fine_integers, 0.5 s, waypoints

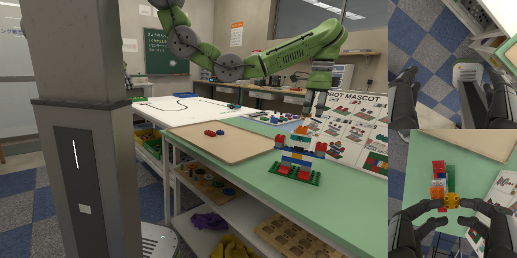R 129 -706 208, 0 1 -100, 94 -34 0, 25, tips 19 -21 131, 18 20 131, -18 16 130, -18 -16 130. L 397 229 242, 0 0 -100, 0 -100 0, 126, tips 18 74 147, 18 -74 147, -18 -74 147, -18 74 147. Base. Camera -630 -495 369, 92 25 -30, 27 -96 1
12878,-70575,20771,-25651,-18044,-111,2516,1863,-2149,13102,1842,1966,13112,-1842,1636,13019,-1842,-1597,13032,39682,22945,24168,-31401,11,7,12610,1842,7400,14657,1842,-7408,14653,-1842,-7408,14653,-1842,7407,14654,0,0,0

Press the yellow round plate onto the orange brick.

11353,-69898,20636,-25640,-18201,-7,2178,1863,-2050,13002,1842,1762,13010,-1842,1762,13041,-1842,-1686,13016,39694,22936,24160,-31406,13,-3,12610,1842,7400,14657,1842,-7408,14653,-1842,-7408,14653,-1842,7407,14654,0,0,1
